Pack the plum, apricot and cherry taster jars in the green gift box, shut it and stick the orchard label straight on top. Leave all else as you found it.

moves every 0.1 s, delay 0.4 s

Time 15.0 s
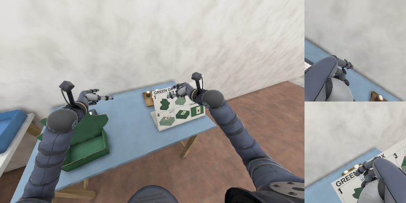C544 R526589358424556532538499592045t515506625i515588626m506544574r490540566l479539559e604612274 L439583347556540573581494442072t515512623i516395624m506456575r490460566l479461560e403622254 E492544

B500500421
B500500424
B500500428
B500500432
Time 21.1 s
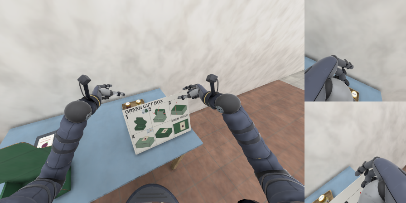C545 R547589352430556544553499585045t515506625i515588626m506544574r490540566l479539559e609612260 L459583356567540562570494429072t515512623i516395624m506456575r490460566l479461560e406621267 E502545

hold
hold
hold
hold
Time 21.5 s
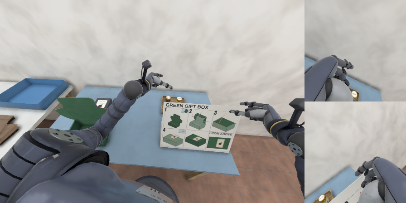C547 R596588320456556570584499554045t515506625i515588626m506544574r490540566l479539559e611611211 L517582362588540527532494406072t515512623i516395624m506456575r490460566l479461560e432620304 E527547

hold
hold
L501500504499502502500t500495501i499510501
L502499510498504504500t500488501i499517501
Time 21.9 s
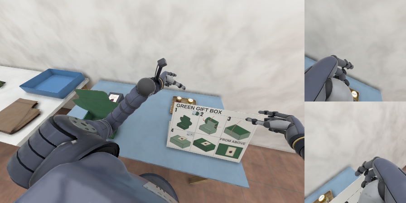C548 R607588307465556575591499542045t515506625i515588626m506544574r490540566l479539559e608611197 L534582358590540516520494402072t515512623i516395624m506456575r490460566l479461560e442620312 E535548

L504500520498506507500t500488501i500515501
L505501527497510510500t500487500i500511500
L505505531497513510500t500488500
L503509533498514508500t500494500i500507500m500500499
L502516534499515506500t501481499i502520498m500500497r500500498l500500498
